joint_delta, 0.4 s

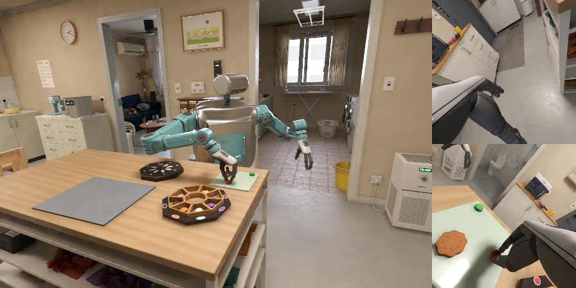R joints 87 50 -69 112 79 -64 5, 529 -141 886, 1 0 -100, 58 81 0, 2, tips 15 35 124, 16 59 125, 7 44 66. L joints -19 47 39 144 57 -92 20, 333 387 815, -19 0 -98, -98 0 19, 96, tips 15 12 123, 21 -106 124, 4 -106 125. Torso joints 188. Base. Camera 1461 -458 1337, -92 26 -28, 28 96 -4

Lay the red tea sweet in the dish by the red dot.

R527497519483534471486498t501509497i502491497m500500497 B500500500
